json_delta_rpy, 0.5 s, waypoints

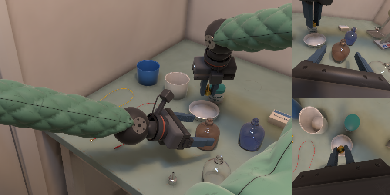R 772 -707 88, 25 -7 -97, -26 -97 0, 21. L 644 -624 64, 10 -93 -36, -99 -10 -1, 90. Camera 37 -273 660, 77 -25 -59, -30 -95 3

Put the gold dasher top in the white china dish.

{"right": {"position": {"x": -1.4, "y": 1.2, "z": -58.2}, "rotation": {"roll": -0.1, "pitch": -0.4, "yaw": 0.5}, "grip": 0.00}, "left": {"position": {"x": -41.2, "y": 21.6, "z": 88.7}, "rotation": {"roll": 8.9, "pitch": -3.0, "yaw": -7.6}}}
